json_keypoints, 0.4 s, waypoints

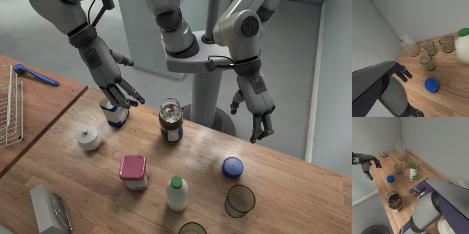R 474 -372 246, -32 46 -83, 94 6 -33, 105, tips 16 -9 137, 28 112 138, 5 112 138, -17 113 134. L 604 -82 156, 0 0 -100, -96 -29 0, 87, tips 16 0 137, 27 -104 138, 5 -103 138, -11 -31 88. Camera 928 -320 654, -61 8 -79, 16 99 -2
{"right": {"points": [512.4, -426.6, 345.5, 415.2, -375.4, 266.5, 533.2, -367.9, 225.3], "thumb": [16.2, -9.3, 136.6], "index": [28.1, 112.5, 138.1], "middle": [5.5, 112.4, 138.2], "ring": [-17.3, 112.8, 133.9]}, "left": {"points": [604.0, -82.2, 276.0, 552.5, -97.2, 156.1, 654.9, -66.1, 156.0], "thumb": [16.0, 0.0, 136.6], "index": [27.3, -103.8, 137.6], "middle": [5.5, -103.3, 137.6], "ring": [-10.9, -31.0, 88.4]}}

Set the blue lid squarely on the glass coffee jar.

{"right": {"points": [562.0, -416.7, 238.9, 461.7, -352.2, 174.8, 578.2, -309.5, 157.8], "thumb": [16.4, -9.4, 136.6], "index": [28.0, 112.6, 138.6], "middle": [5.5, 112.3, 138.4], "ring": [-17.6, 112.8, 133.9]}, "left": {"points": [655.9, -109.4, 207.9, 611.3, -139.2, 87.7, 700.3, -78.0, 88.0], "thumb": [16.1, 0.8, 136.5], "index": [27.7, -103.9, 137.5], "middle": [5.5, -103.7, 137.6], "ring": [-10.9, -31.1, 88.7]}}
